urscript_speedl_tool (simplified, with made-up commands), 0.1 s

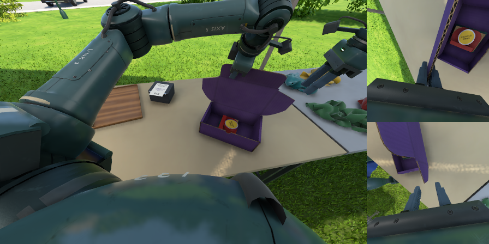R 409 223 351, -23 97 11, 43 0 90, 36. L 185 221 430, 5 87 49, -38 47 -80, 6. Base. Head 26 49. Camera 470, 0 75 66, 100 0 0

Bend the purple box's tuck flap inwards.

right: speedl(in_tool([0.000, 0.000, 0.000, 0.00, 0.00, 0.00]), a=5)
right: rq_move(172)
left: speedl(in_tool([-0.002, 0.030, -0.007, 0.69, -0.04, -0.10]), a=5)
left: rq_move(238)
set_base([0.000, 0.000, 0.00])
set_head([0.00, 0.00])
